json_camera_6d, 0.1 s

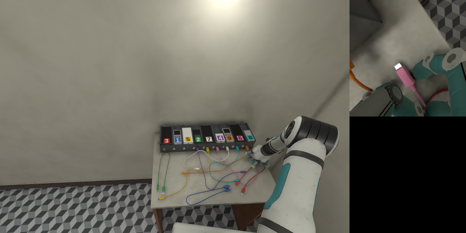R 516 270 1043, -1 49 87, 2 87 -49, 39, tips 0 28 100, 22 -7 138, 16 22 108, -16 22 108, -22 -7 138. Base. Camera 922, 0 -73 -69
{"arm": {"position": [0.516, 0.270, 1.043], "rotation": [1.000, -0.011, 0.016, 0.018, 0.873, -0.487], "gripper": 0.039, "thumb": [0.000, 0.028, 0.100], "index": [0.022, -0.007, 0.138], "middle": [0.016, 0.022, 0.108], "ring": [-0.016, 0.022, 0.108], "little": [-0.022, -0.007, 0.138]}, "base": [0.000, 0.000, 0.000]}

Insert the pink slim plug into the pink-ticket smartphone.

{"arm": {"position": [0.516, 0.275, 1.047], "rotation": [1.000, -0.005, 0.009, 0.008, 0.874, -0.485], "gripper": 0.039, "thumb": [0.000, 0.028, 0.100], "index": [0.014, -0.005, 0.134], "middle": [0.016, 0.022, 0.109], "ring": [-0.016, 0.022, 0.108], "little": [-0.014, -0.005, 0.134]}, "base": [0.000, 0.000, 0.000]}
